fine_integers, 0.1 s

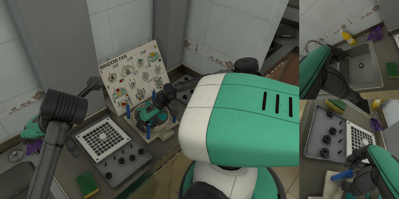R 404 -254 870, 1 -3 -100, 67 74 -2, 30, tips 15 24 124, 24 69 125, 6 70 126, -10 40 65, -21 39 59. L 424 172 1247, 0 0 -100, -100 0 0, 96, tips 15 12 123, 21 -106 124, 4 -106 125, -13 -107 122, -28 -104 102. Base. Camera 59 356 1719, 35 -64 -69, -87 -49 1
40445,-25391,87011,11269,29125,-424,3001,1524,2443,12377,2425,6907,12527,623,6980,12587,-960,4040,6536,-2145,3886,5907,42395,17239,124681,22220,-22201,25,9600,1508,1203,12307,2108,-10569,12422,399,-10623,12529,-1252,-10688,12155,-2813,-10439,10221,0,0,0

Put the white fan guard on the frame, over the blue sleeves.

40461,-25395,88276,11268,29126,-424,3074,1518,2428,12379,2422,6915,12525,620,6988,12584,-961,4041,6559,-2126,3890,5929,42397,17227,124682,22219,-22201,25,9600,1508,1203,12308,2108,-10569,12422,399,-10623,12529,-1252,-10688,12155,-2813,-10439,10221,6,19,2
